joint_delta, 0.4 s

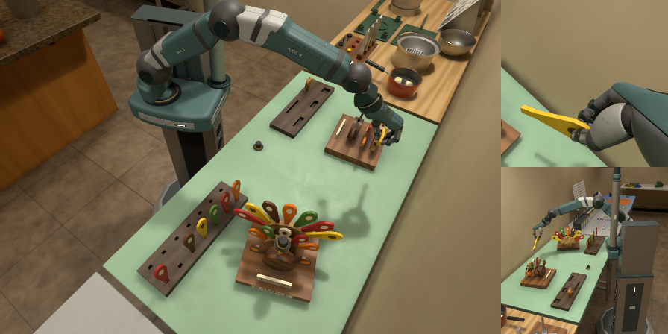R joints -86 47 63 29 10, 97 750 254, -10 8 -99, 22 97 6, 3, tips 16 39 124, 22 57 126, 4 57 125. Torso joints 728. Base. Camera 801 528 920, -58 -16 -80, -27 96 1

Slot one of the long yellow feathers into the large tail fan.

R495530526444504497t503519493i498489496m500494497
